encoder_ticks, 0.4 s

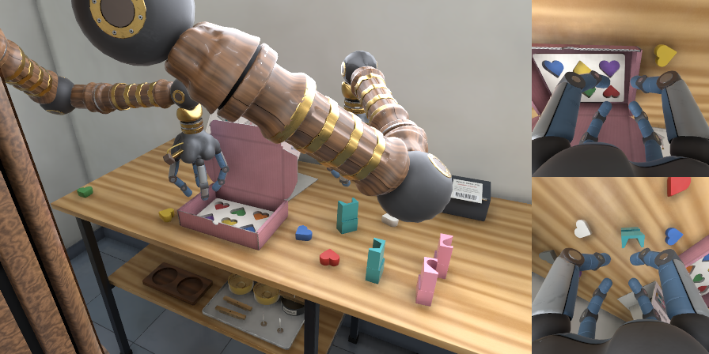R joints 60 52 -79 103 54 -106 -56, 650 -336 945, 0 0 -100, 0 100 0, 55, tips 0 -38 179, 37 0 179, 0 37 179, -37 0 179. L joints 41 57 -104 122 54 -97 39, 484 50 896, 2 0 -100, -73 68 -2, 57, tips 0 38 179, 38 0 179, 0 -38 179, -38 0 179. Torso joints 427. Base. Camera -242 -589 1425, 76 44 -47, 48 -87 -4
2735,2641,1147,3223,2663,838,1408,55,0,-38,179,37,0,179,0,37,179,-37,0,179,2518,2699,869,3436,2661,948,2497,57,0,38,179,38,0,179,0,-38,179,-38,0,179,427,0,0,2048

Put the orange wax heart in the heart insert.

2734,2642,1147,3222,2662,838,1408,56,0,-37,178,38,0,179,0,38,179,-38,0,179,2677,2755,820,3479,2666,977,2426,57,0,38,179,39,0,179,0,-38,179,-38,0,179,427,0,0,2048
